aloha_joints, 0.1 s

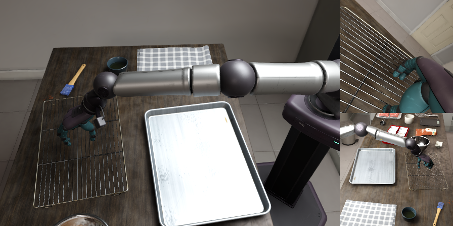R joints 37 78 -44 28 56 45 -21, 622 -564 71, 0 -1 -100, 75 -66 1, 61, tips 15 11 125, 23 85 126, 6 88 125, -10 43 56, -22 41 51. Torso joints 744. Camera 908 34 860, -52 -42 -74, -63 78 0
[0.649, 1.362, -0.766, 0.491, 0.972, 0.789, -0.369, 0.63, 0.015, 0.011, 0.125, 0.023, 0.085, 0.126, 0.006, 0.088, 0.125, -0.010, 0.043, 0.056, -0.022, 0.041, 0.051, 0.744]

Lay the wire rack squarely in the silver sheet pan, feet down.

[0.553, 1.199, -0.709, 0.833, 1.008, 0.686, -0.541, 0.48, 0.017, 0.040, 0.119, 0.023, 0.070, 0.125, 0.005, 0.072, 0.122, -0.011, 0.043, 0.056, -0.021, 0.041, 0.052, 0.744]
